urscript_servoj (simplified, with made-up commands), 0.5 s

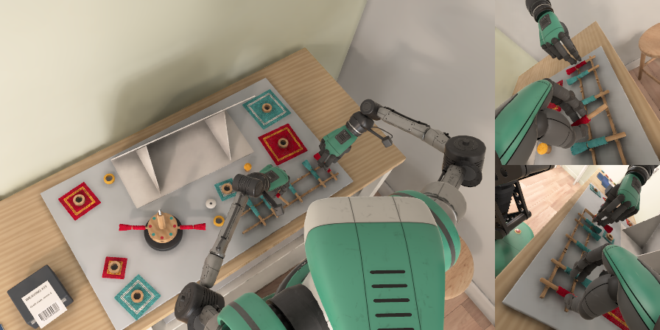R joints 46 74 -71 78 131 -69 -108, 377 -380 862, 0 11 -99, -1 99 11, 27, tips 15 26 124, 23 68 126, 6 68 125, -10 40 66, -21 39 60. L joints 34 6 -56 89 50 -63 -25, 379 -163 885, -2 -10 -99, -16 98 -10, 8, tips 15 -34 125, 24 -57 125, 6 -57 126, -10 -43 56, -22 -42 51. Torso joints 346. Base. Camera -45 374 2261, 35 -33 -88, -57 -82 8
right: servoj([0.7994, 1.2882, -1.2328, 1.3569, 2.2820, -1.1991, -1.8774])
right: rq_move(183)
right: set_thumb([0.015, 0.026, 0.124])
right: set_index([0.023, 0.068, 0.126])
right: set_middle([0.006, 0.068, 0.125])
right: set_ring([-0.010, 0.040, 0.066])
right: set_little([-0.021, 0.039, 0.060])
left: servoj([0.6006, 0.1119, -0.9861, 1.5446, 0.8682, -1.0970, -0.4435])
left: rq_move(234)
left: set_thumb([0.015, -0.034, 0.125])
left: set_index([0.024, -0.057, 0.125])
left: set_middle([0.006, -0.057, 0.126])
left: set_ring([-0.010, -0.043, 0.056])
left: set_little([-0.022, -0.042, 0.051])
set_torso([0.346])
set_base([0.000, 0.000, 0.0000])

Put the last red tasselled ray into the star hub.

right: servoj([0.7624, 1.2195, -1.2377, 1.2668, 2.2746, -1.1797, -1.9209])
right: rq_move(226)
right: set_thumb([0.015, 0.034, 0.125])
right: set_index([0.024, 0.058, 0.126])
right: set_middle([0.006, 0.059, 0.125])
right: set_little([-0.021, 0.039, 0.059])
left: servoj([0.6002, 0.1124, -0.9861, 1.5458, 0.8681, -1.0970, -0.4431])
left: rq_move(255)
left: set_thumb([0.015, -0.052, 0.119])
left: set_index([0.022, -0.050, 0.122])
left: set_middle([0.006, -0.047, 0.122])
